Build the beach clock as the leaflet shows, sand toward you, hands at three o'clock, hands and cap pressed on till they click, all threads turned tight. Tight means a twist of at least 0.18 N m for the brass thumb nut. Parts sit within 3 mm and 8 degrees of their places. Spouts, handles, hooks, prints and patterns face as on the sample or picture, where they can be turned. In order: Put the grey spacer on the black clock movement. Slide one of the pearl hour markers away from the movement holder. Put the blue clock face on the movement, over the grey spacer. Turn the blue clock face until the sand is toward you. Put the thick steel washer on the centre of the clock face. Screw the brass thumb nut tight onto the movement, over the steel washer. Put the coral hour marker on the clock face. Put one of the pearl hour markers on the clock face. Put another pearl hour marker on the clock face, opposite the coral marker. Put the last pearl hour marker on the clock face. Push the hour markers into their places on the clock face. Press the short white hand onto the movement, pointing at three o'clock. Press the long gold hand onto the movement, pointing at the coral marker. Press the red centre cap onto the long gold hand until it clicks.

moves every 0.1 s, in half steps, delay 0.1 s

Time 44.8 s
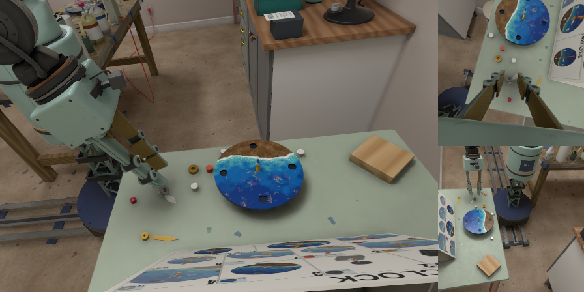C546 R451607338535594504514499401040e406413360

R498508501
hold
hold
hold
R502504499500498500500
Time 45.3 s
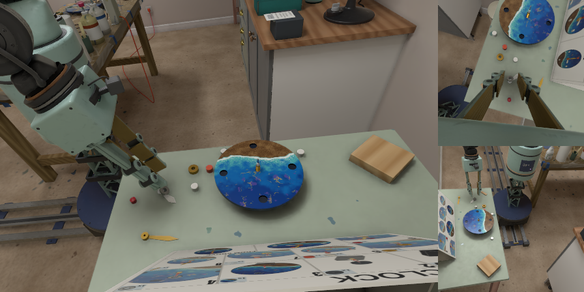C546 R450609338535594506517500401040e406415357

R504512500501496502500
R504522500499494503500
R505528501499492505500
R507532503499490505500
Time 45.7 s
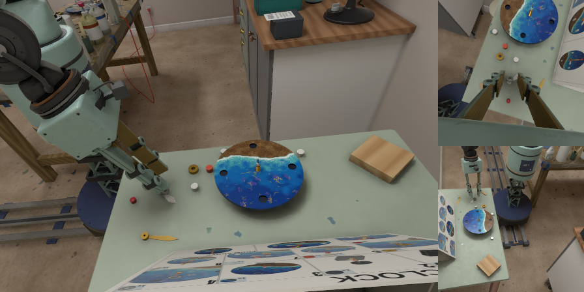C546 R451612338533594507520500402040e407417356

R510536501499490505500
R509532499
R505524501499496503500
R503514501
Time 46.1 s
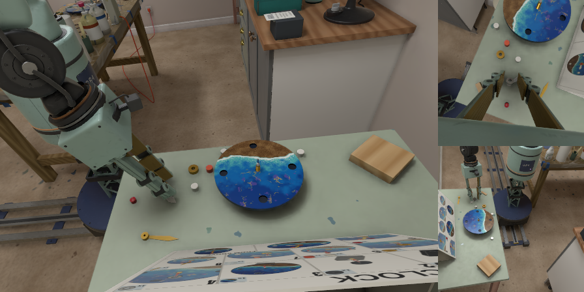C546 R453619338530595508526500403040e412423353

R503506501
R500502500
hold
hold
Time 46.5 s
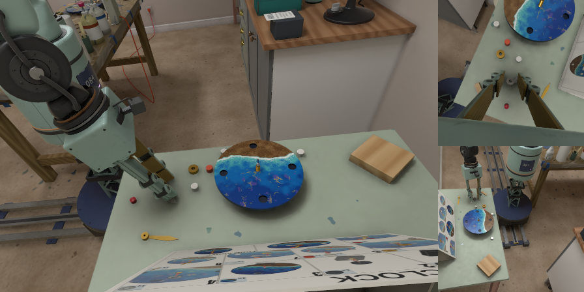C546 R453620339529595509527500404040e414424353

hold
R500500500500500500479
hold
hold
hold
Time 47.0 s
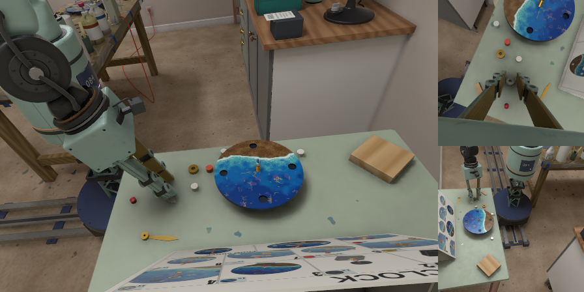C546 R453620339529595508527500404026e414424352

hold
hold
R500500500500500500497
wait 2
R502494499
R504484500499500498500
R514470501501502495500
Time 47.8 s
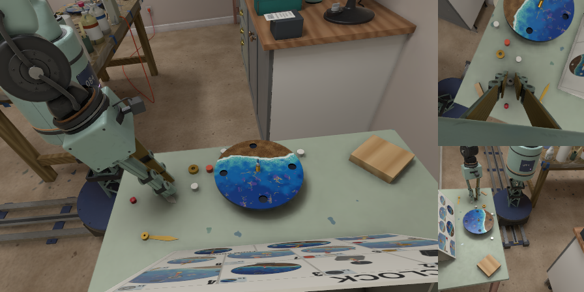C546 R453619338529595508527500404021e414424353

R527456503501504490500
R548446502502504485500
R567442502504502479500
R586446500506502475500
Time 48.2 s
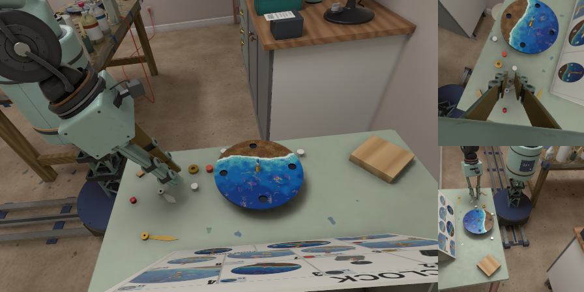C546 R461610339537592508524499403021e411418357

R596452501507502473500
R603458502506502471500
R603464502506500471500
R607472499508500470500
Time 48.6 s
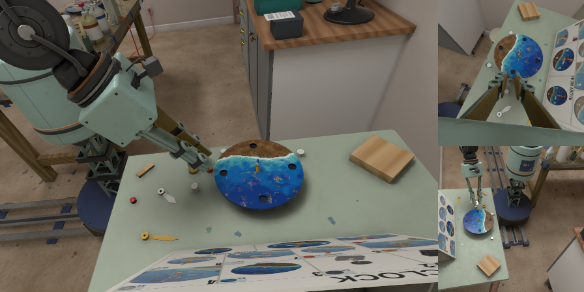C546 R480600339552585511523499403021e413416360

R605482500508500470500
R593492500507502473500
R577502501505502476500
R551508500503502482500
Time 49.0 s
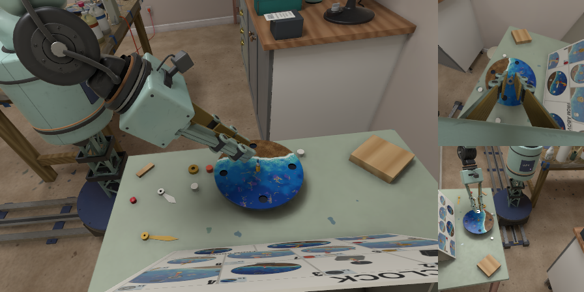C546 R500597340565574515522500403021e419422359

R531510500505502488500
R513506499
R504504500500500496500
hold
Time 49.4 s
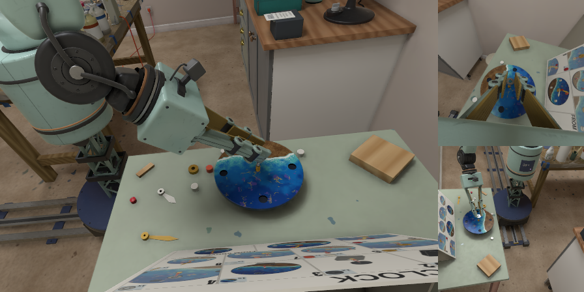C546 R506598340570570516522501402021e423427356

hold
R501502497
R500504500
R500508500
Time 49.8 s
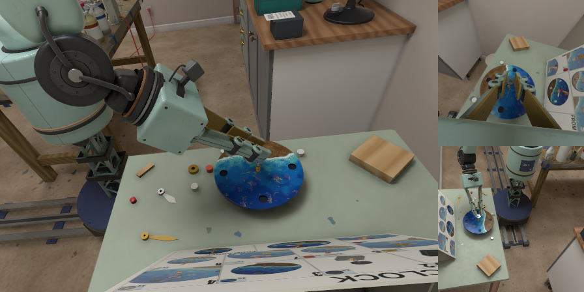C546 R506599340570569516522500402021e423428356

R500514500
R500524500
R500530500
R500530500
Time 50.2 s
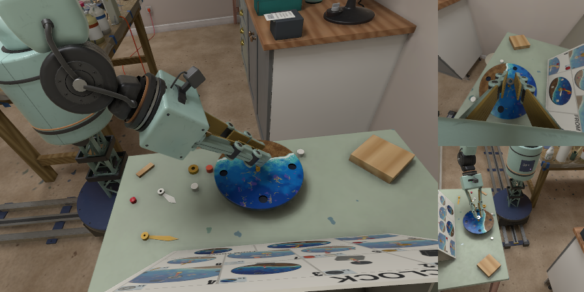C546 R506602340570569516522500402021e424430355

R500524500
R500516500
R500508500
hold
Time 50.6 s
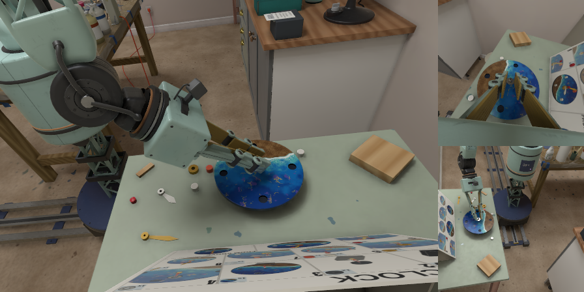C546 R506607340570569516522500402021e426435352

R500500500
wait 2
R500502500
R500506500
R500512500
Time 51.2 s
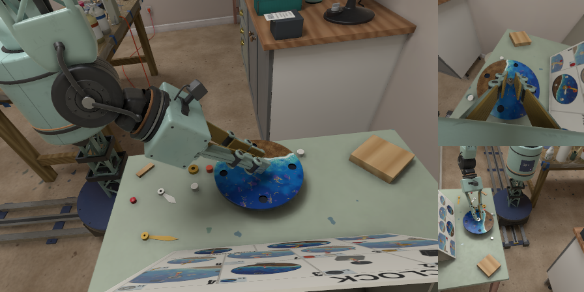C546 R506607340570569516522500402021e426435352

R500512500
R500510500
R500508500
hold
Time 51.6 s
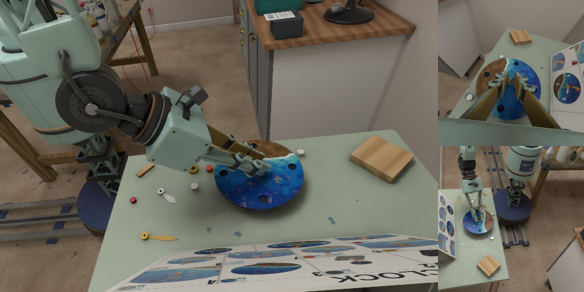C546 R506609340570569516522500402021e427437351

hold
R500502500500500500513
hold
hold
hold
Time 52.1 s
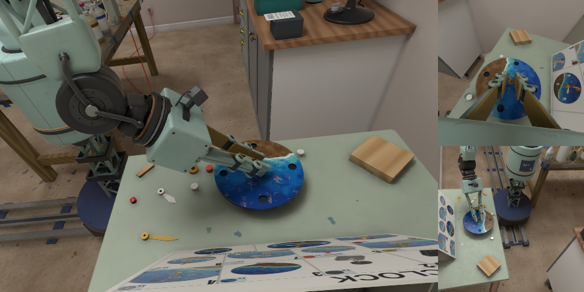C546 R506610340571569516522500402021e427437351

hold
hold
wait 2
R497496499500502500500
R496490500501502502508
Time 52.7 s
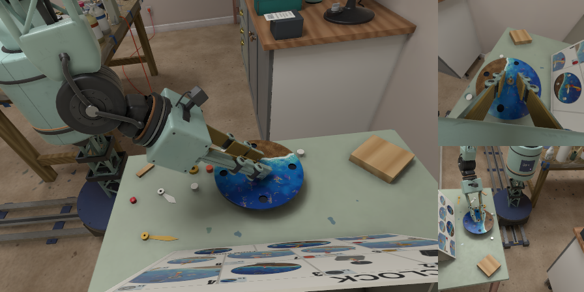C546 R506610340570569516522500402034e427437351

R488482500499506505500
R484478500498512508500
R477476504497520514500
R470478508497524518500
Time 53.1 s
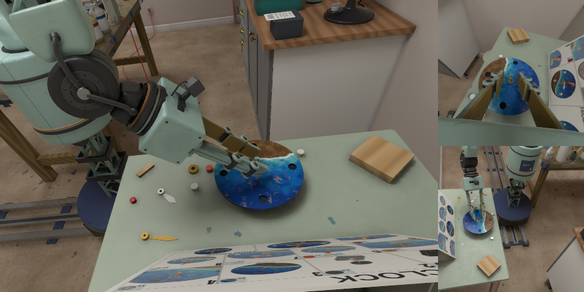C546 R504606340569572511516500401042e426433354

R467482510497528523500
R462488511496528525500
R459496513497528527500
R458496516499530526500
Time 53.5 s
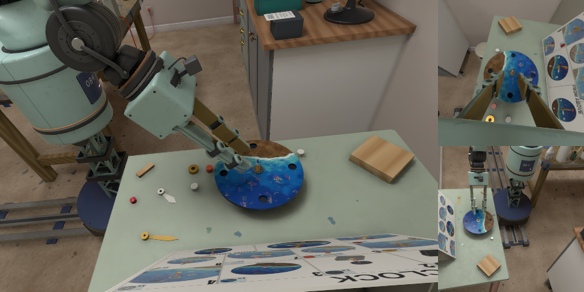C546 R497603341560580499499499400042e426421365

R458498516501530525500
R459502517502530527500
R460502515502530527500
R461504516504530526500
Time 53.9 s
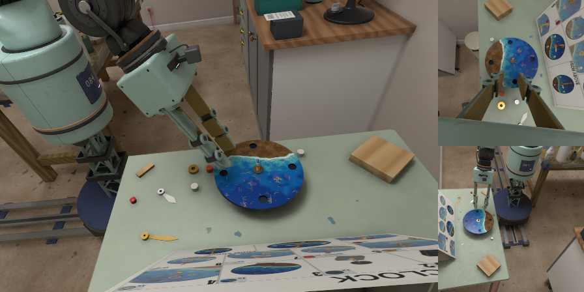C546 R488603345543590488476498403042e428414376

R459506517505532525500
R461508516507532524500
R464508517511532522500
R464508514510532520500
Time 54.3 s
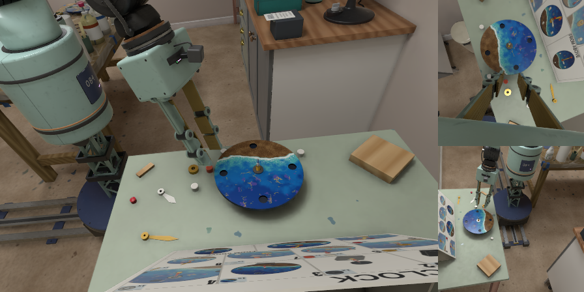C546 R479604349525595485455497411042e430411383

R466510513511532519500
R469514514513530518500
R472518512516530516500
R474518511516530516500
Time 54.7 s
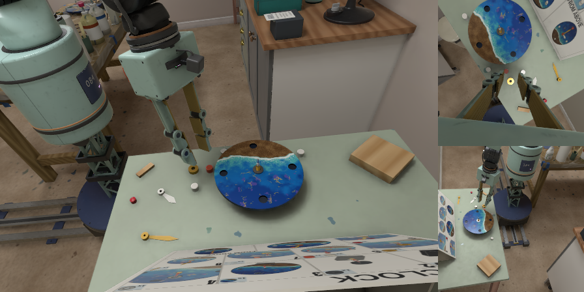C546 R472607351511599489437498423042e432411385

R480518510514528512500
R486518508512522509500
R490516503510516506500
R496510500508510505500
